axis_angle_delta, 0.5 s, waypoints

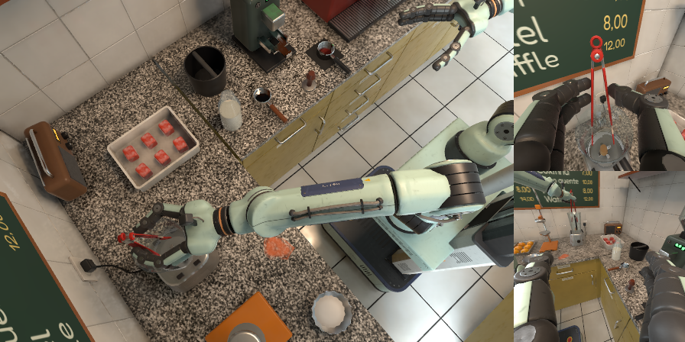R 405 -42 387, 30 93 -23, 95 -32 -6, 152, tips 0 -92 177, 15 90 178, -15 90 178. L 418 864 445, 47 84 -28, 87 -49 0, 26, tips 0 25 177, 15 -22 178, -15 -25 178. Camera 177 732 1206, 26 -20 -95, -64 -77 -1

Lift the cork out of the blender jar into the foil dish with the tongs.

right position: 0.0 0.0 0.0
left position: 0.3 0.9 -4.9; rotation: -0.76 0.65 -0.01 2.2; gripper: 0.9; thumb: 0.0 -0.6 -0.2; index: 0.0 0.3 -0.1; middle: 0.0 0.5 -0.1
